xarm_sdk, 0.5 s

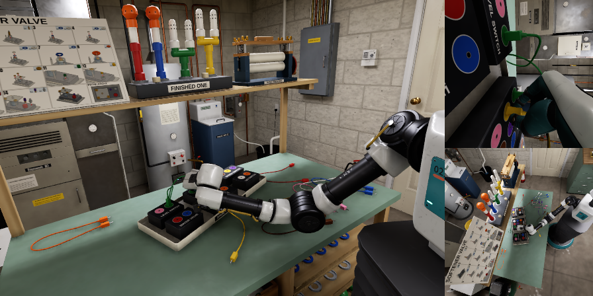R 564 -501 75, -23 -67 -71, 90 -42 10, 1, tips 14 35 124, 16 57 127, 7 45 63, -10 43 56, -22 42 51. Base. Camera 477 375 547, -1 -95 -32, -100 3 -6
arm.set_servo_cartesian([564.1, -501.3, 75.3, 172.0, 44.5, 59.3])
arm.set_gripper_position(8)
arm.move_thumb(13.7, 34.9, 124.1)
arm.move_index(15.8, 56.8, 126.6)
arm.move_middle(6.8, 44.8, 62.7)
arm.move_ring(-10.1, 43.0, 56.0)
arm.move_little(-21.6, 42.1, 50.6)
base.move(0.0, 0.0, 0.0)

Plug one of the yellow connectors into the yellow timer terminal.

arm.set_servo_cartesian([561.6, -500.1, 66.7, 173.3, 44.4, 60.1])
arm.set_gripper_position(0)
arm.move_thumb(20.8, 68.5, 107.9)
arm.move_index(23.8, 19.5, 105.5)
arm.move_middle(6.8, 44.8, 62.6)
arm.move_ring(-10.6, 42.3, 56.7)
arm.move_little(-21.2, 42.2, 50.5)
